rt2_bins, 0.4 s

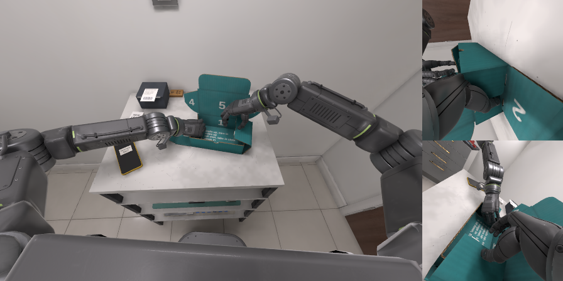R 493 -53 947, 2 11 -99, 21 97 11, 36, tips 13 16 104, 17 64 105, 4 64 105, -11 64 102, -24 66 91. L 534 82 870, 76 -8 -64, 18 98 9, 0, tips 15 -36 103, 17 -46 105, 4 -44 105, -9 -41 102, -23 -41 91. Base. Camera 126 4 1355, 59 3 -81, 6 -100 0

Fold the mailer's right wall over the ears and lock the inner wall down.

0 121 45 143 151 116 131 146 128 128 128 129 128 128 128 128 128 128 128 128 128 128 128 128 128 128 128 128 128 255 128 128 128 128 128 128 128 126 130 128 128 128 128 128 128 128 128 128
